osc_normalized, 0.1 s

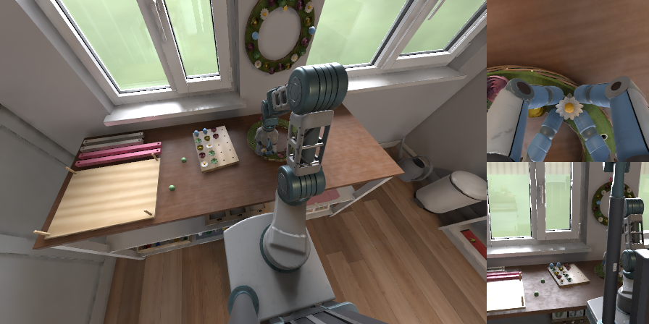R 508 -71 827, 0 0 -100, 84 55 0, 27, tips 0 -21 157, 24 0 155, 0 24 157, -21 0 157. Base. Camera 10 148 1490, 56 -12 -82, -21 -98 0

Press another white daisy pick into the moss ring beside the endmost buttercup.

[-0.001, 0.000, -0.034, 0.000, 0.000, 0.000, 0.86, 0.000, 0.000, 0.000, 0.000, 0.000, 0.000, 0.000, 0.000, 0.000, 0.000, 0.000, 0.000, 0.000, 0.000, 0.000]
